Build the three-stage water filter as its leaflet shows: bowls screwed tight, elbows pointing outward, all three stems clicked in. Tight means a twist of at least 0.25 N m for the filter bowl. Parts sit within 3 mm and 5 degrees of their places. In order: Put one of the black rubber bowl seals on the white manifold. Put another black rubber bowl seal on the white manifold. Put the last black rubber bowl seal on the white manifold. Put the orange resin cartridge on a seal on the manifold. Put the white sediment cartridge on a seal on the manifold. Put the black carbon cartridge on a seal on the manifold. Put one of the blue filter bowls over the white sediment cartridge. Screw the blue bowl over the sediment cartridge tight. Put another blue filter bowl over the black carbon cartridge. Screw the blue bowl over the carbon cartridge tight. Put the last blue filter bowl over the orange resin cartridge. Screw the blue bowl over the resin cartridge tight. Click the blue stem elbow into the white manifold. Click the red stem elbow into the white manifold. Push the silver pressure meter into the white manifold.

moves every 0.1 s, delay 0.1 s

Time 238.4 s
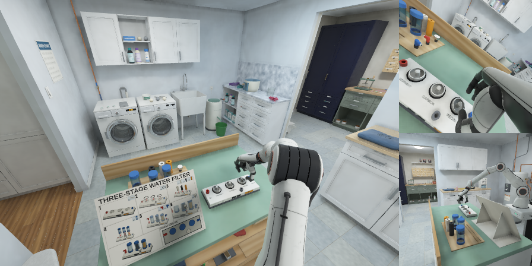C529 R568678427497600497454501589031t522530659i522603660m509562605r486557593l470555584e555565318

Rt500468517i507535517m498534559
Rt499466512i507532510m500567562
Rt502472503i508521501m502579539
Rt500486499i506508499m502546514
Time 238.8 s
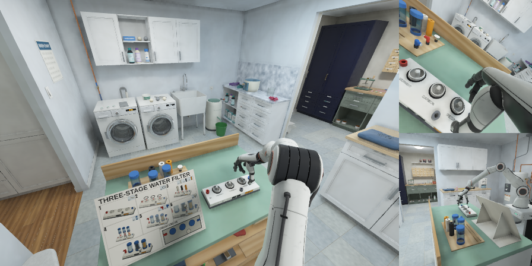C529 R568678427497600497454501589110t522494677i529642679m507610674r486557593l470555584e555565318

Rt499494499i504505499m501525501
hold
R498498500500499500500t498503501i500497501m500499499
R487496502500498500500t499508501i500492500m500490499
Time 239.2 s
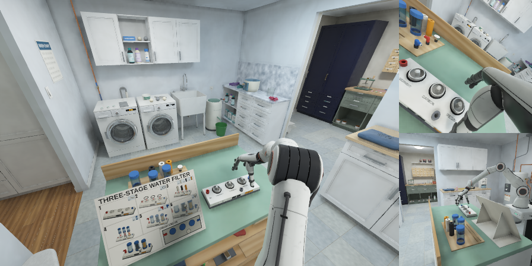C529 R568677427497600497454501589136t522485675i534647678m509648678r486557593l470555584e555565318

R474493505501496499500t500512501i500489500m500489499
R461490508501494499500t500512500i500491499m500489500
R454489509501493499500i500490499m500487500
R450489510501494500500i500488500m500488500
